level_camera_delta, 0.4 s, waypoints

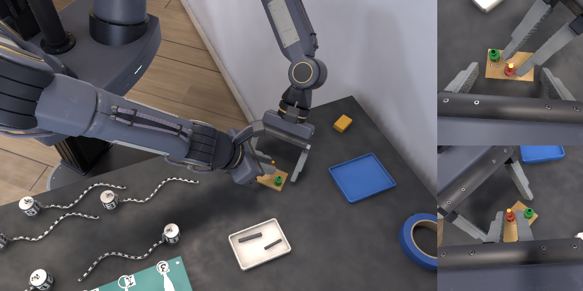R 120 694 424, 68 70 23, 32 0 -95, 18. L 134 720 435, -29 77 -57, -90 0 45, 100. Camera 738, 1 83 56, 100 -2 0

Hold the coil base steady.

R487480496500500500500 L502493503500501500500
